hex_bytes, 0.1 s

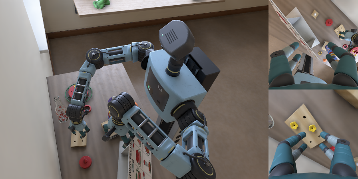R -209 1085 545, 0 100 0, 88 0 -48, 35, tips 18 -26 131, 19 26 131, -19 25 131, -19 -26 131. L 12 753 369, 0 100 0, -81 0 58, 72, tips 19 44 131, 19 -44 131, -19 -44 131, -19 44 131. Base. Camera 1162, 8 77 63, 99 -10 0

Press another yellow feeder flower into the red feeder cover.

800800800800800800AF28008008008008008008008008008008008008008008008008008005B8800800800800800800800800800800800800800800800
